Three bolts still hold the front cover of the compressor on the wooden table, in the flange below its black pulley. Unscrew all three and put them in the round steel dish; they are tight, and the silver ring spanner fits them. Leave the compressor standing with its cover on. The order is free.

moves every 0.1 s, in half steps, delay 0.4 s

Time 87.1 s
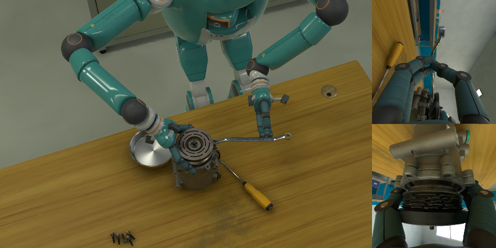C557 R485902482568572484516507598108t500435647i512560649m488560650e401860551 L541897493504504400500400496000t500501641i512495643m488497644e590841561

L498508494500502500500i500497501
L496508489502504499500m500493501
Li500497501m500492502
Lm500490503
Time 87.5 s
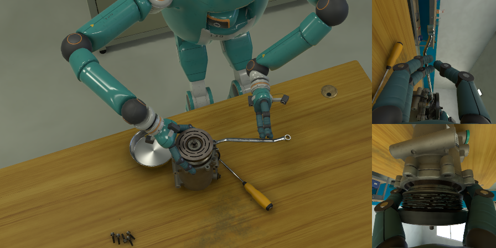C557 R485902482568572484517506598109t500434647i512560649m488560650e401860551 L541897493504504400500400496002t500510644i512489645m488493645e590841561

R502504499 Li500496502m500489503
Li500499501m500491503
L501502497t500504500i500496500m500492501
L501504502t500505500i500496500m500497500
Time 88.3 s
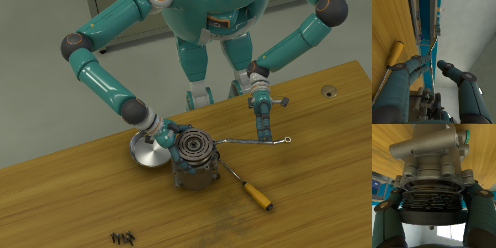C557 R485902482568572484517506598109t500434647i512560649m488559650e401860552 L541898492503505400500400495015t500515646i512485647m488481648e590842561

L502504482
L497500482
L498500484e493498498
Le491496499
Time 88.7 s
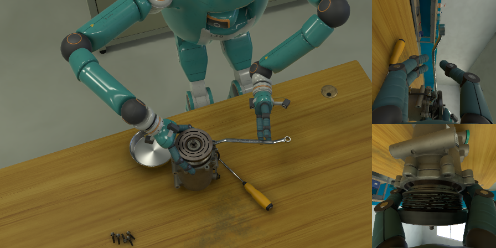C557 R485902482568572484517506598108t500434647i512560649m488559650e401860552 L540900492497505400500400495022t500520646i512482647m488481647e592843561

hold
hold
hold
hold
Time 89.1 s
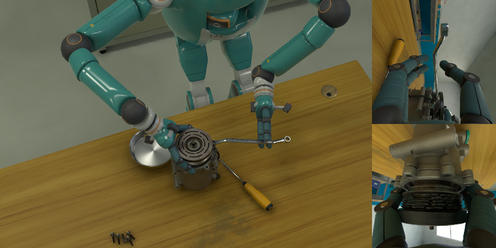C557 R485902482568572484517506598108t500434647i512560649m488559650e401860552 L540901489496505400500400495022t500520646i512481647m488481647e592843561

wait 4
L501498504499498503500t500495500i500506500m500505500
L500496506
L500496504500498500500t500495500i500506500m500505500
Ri500484502 Lt500495500i500507499m500505500
L500496500t500495500i500506499m500505500
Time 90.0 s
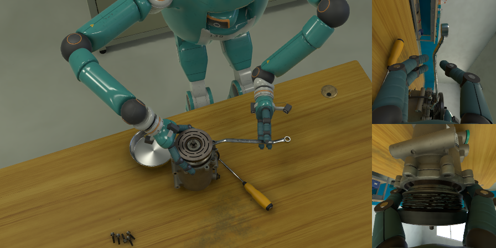C557 R485902482568572484517506598109t500434647i512560649m488559650e401860552 L540901488496505400500400495022t500520646i512481647m488481647e591843561

L500494500t500495500i500506500m500505500
L500490500t500495500i500501500m500505500
L500490500t500500499m500505500
L499490498m500503500
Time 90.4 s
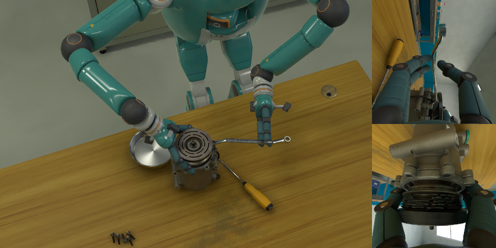C557 R485902482568572484517506598109t500434647i512560649m488559650e401860552 L540900489497504400500400496010t500514646i512488647m488486647e591843561

L499490498t500489495i500511496m500508496
Lt500478489i500518492m500514492
L500498500t500472485i500522489m500520489
Li500522489
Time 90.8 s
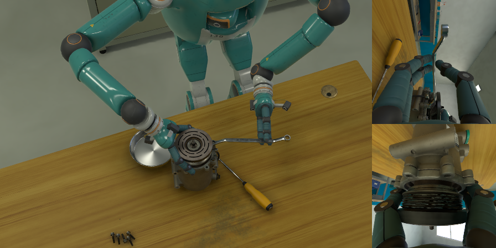C557 R485902482568572484517506598109t500434647i512560649m488559650e401860552 L540898490497504400500400496004t500511646i512489648m488491647e592841562

Lm500521489
L501500502
L500500506500496500500
L500500513500492500500
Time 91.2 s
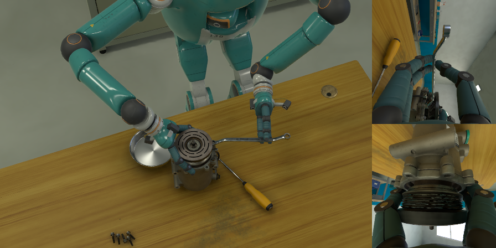C557 R485902482568572484517506598109t500434647i512560649m488559650e401860552 L540897489497504400500400496000t500509645i512492647m488492646e592840562

L497502520500488500500
L497502527500484500500
L495502532500480500500
L492500537500474500500
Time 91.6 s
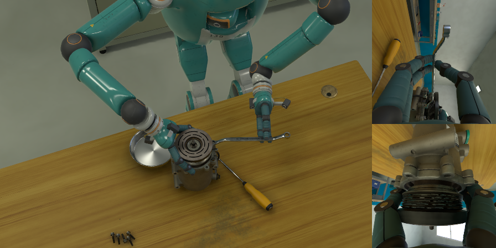C557 R485902482568572484517506598109t500434647i512560649m488559650e401860552 L540897490499504400500400496000t500509645i512492647m488492646e591840562

L489500538500470500500
L487500539500468500500
L484502538499468498500
L481502535499468498500e434518495
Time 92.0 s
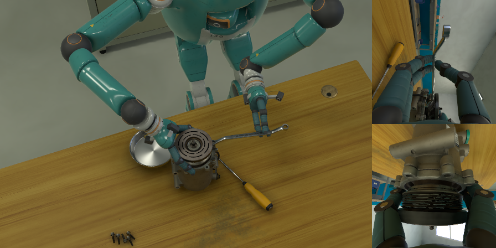C557 R485902482568572484516507598109t500434647i512560649m488559650e401860552 L539897496513504401501400496000t500509645i512492647m488492646e587842560

L481502535500468500500e407476507
L478498534500468500500e387454518
Re503496497 L478498532498468501500e392462525
L478502532500470500500e406478528
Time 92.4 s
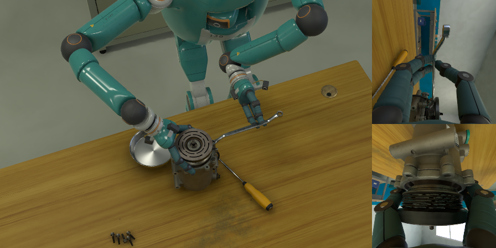C557 R485902482568572484516507598109t500434647i512560649m488559650e401860551 L537897505536504407502400496000t500509645i512491647m488492646e576848558

L477500530500470500500e415488529
L474500529500470500500e424496530
L474498527500470500500t500476486i500523488e428504531
L471502526502472499500e433512531
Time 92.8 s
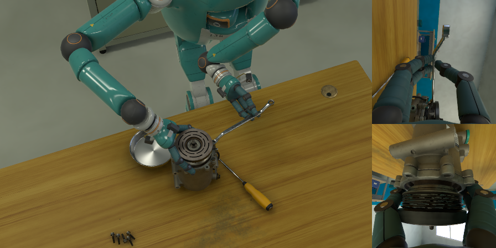C557 R485902482568572484516507598109t500434647i512560649m488559650e401860551 L532897512557504418503400497000t500509645i512492647m488492646e554842561

L477500519502476499500e450508527
L485500512501484502500e465506520
L494502507501492502500
hold
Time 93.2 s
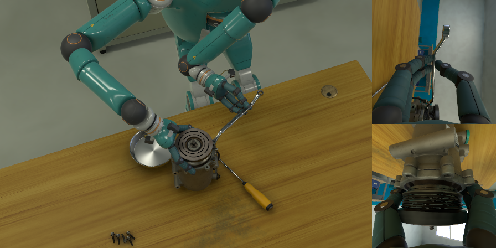C557 R485902482568571484516506598108t500434647i512560649m488559650e401860551 L526897519574504432503400498000t500509645i512492647m488492646e536841568

hold
hold
L501500497t500478488i500521489m500520490
L500500496t500480489i500520490m500519490
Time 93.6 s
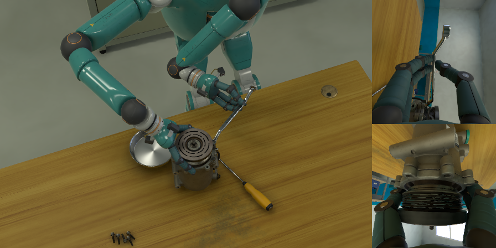C557 R485902482568572484516507598109t500434647i512560649m488559650e401860552 L523897521580504440504400498000t500509645i512492647m488492646e528843573

L501500497498500501500t500481490i500519490m500518491
L501500497493500505500t500481491i500519491m500517492
L502500499492500507500t500482491i500518491
L502498499490500508500
L503496501490500508500t500482491i500516492m500517492
L503496501493500505500
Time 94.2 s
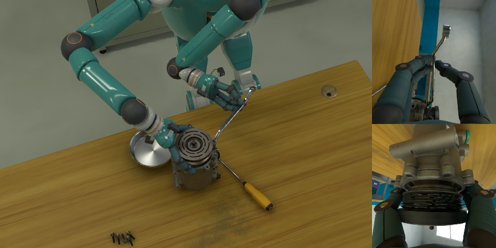C557 R485902482568572484516506598109t500434647i512560649m488559650e401860552 L523897521580504441504400499000t500509645i512492647m488492646e528843572

L502492499498500501500
L499488498503500497500
L499482498509500495500
L499482498511500494500
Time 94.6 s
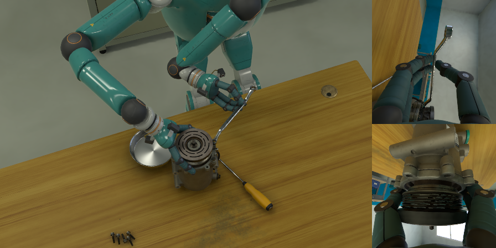C557 R485902482568572484517506598109t500434647i512560649m488559650e401860552 L523897521580504440510401506000t500509645i512492647m488491647e529843572

L499488498507500495500
hold
Ri500485501
hold
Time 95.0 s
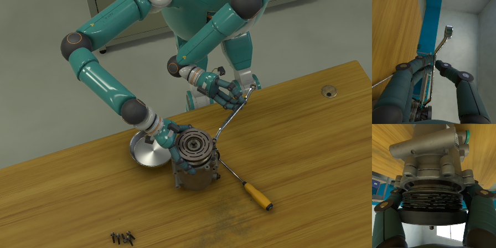C557 R485902482568572484517506598109t500434647i512560649m488559650e401860552 L523894521580504440508400504000t500509645i512492647m488491647e529841572

R500500500500500500500 Lt500483492
hold
hold
hold
Rt500523503i500488502m500473502 L511498494500510500500
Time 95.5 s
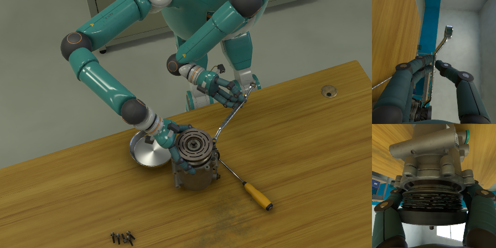C557 R485902482568572484517506598108t500434647i512560649m488559650e401860552 L523892521580504440506400501000t500509645i512492647m488491647e529840573

Rt500509502i500495501m500489502 L520498486500520500500
Rt500499500i500501500m500501500 L529496481499528498500
Rt500498500i500502500m500502500 L534496477501532497500
Rt500497500i500503500m500503500 L538496475501536497500e542452497
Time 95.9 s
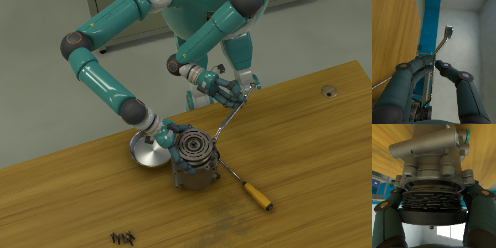C557 R485902482569571483517507598108t500434647i512560649m488559650e401860552 L523893521580504440506400501001t500510645i512492647m488491647e529840573

R500502500t500497500i500503501m500502501 L538496477502536499500e539454501
R496506500500494504500t500494500i500507500m500506500 L538496477502536499500
R491508499500490504500t500495499i500509498m500508498 L538494475500536500500
Ri500508497m500509496 L537496473502536499500e561472492
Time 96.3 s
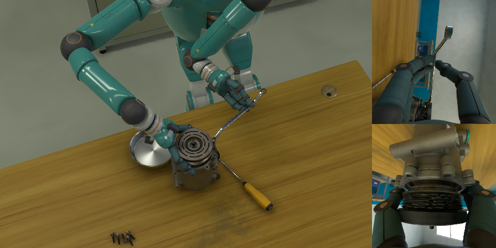C557 R485902482568571484517507598114t500432646i512562649m488562650e401860552 L529892516564503424504400499001t500510645i512492647m488491647e536832571

R496506500t500501500i500503499m500506497 L534496472502536499500e576480487
Rt500508503i500493503m500497501 L527498469502536499500e580490485
Rt500515505i500486505m500489504 L515498465500536500500e579494488
Rt500516505i500483505m500487504 L502500459500536500500e573502490
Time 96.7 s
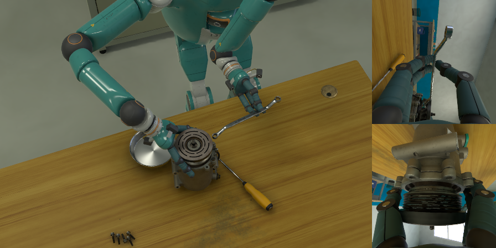C557 R484902482568572486513507599126t500425645i512573647m488570649e402860551 L537891510541504409503400497001t500510645i512492647m488491647e546823571

Ri500485504 L494502455500536500500e571508491
Rt500513503i500489503 L489500453500538500500e572512492
Rt500512503i500492502m500499500 L488500451500538500500e573516494
Rt500509502i500493502 L486500452500538500500e571520497
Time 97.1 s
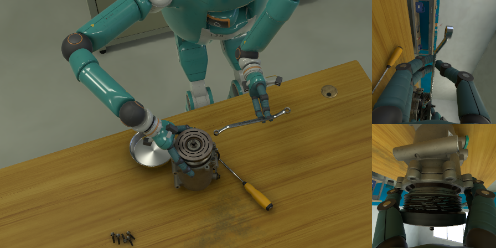C557 R484902482568572486512507599125t500428647i512572647m488567649e402860551 L541890503515504401502400496001t500510645i512492647m488491647e562820568

Rt500506502i500495502m500502500 L486500452498538501500e572522499
Rt500502501i500497502m500504499 L488500451498538501500e572532499
R497506499503500501500t500500501i500499501m500505498 L489498453501536502500e566534501
Rt500499500i500499501m500505498 L490498461501530502500e552530502
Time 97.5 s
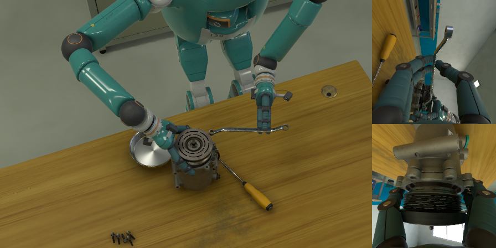C557 R484902482568572486512508599118t500432648i512570648m488563650e402860551 L538891493487505401500400495001t500510645i512492647m488491647e578822566

L493498470500522500500i500515493m500517491e532522501
Rt500505501i500495502m500499500 L496500484e517514500
Rt500509502i500490503m500495501 L498498494
hold
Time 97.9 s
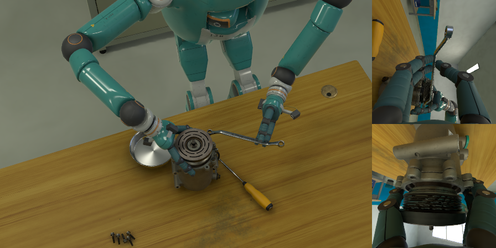C557 R484902482568572486511508599123t500430647i512573647m488567649e402860551 L536891483461504408499400496001t500510645i512492647m488491647e593829566

Ri500490503
Rt500504501i500494502m500500499 L499500498500502500500
Rt500502500i500496501m500503499
Rt500500499i500498501m500505499 L495504498
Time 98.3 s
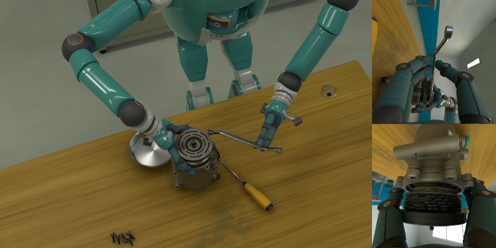C557 R484902482568572487511508599121t500432647i512572647m488566649e402860551 L535891480455504411498400496001t500510645i512492647m488492647e597832566

Rt500499499i500499500m500505499 L485512493500498500500e504524492
Rt500499500 L482516492e507532491
Rt500499500i500499500m500502499 L492518495e511530494
Rt500499500 L497518499e509528495
